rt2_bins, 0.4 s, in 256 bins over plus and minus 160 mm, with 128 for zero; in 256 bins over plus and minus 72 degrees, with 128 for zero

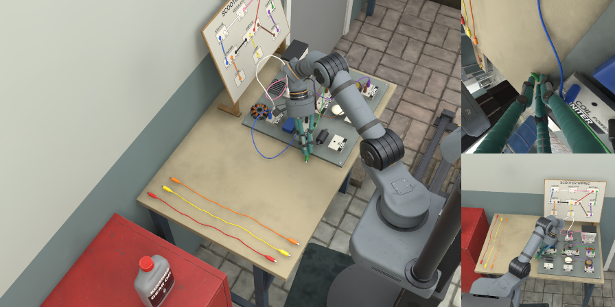R 453 -165 15, -42 45 -79, 84 -14 -52, 14. Base. Camera 2 911 1653, 34 -46 -82, -85 -52 -6

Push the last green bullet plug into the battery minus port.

0 127 128 127 128 128 128 237 128 128 128
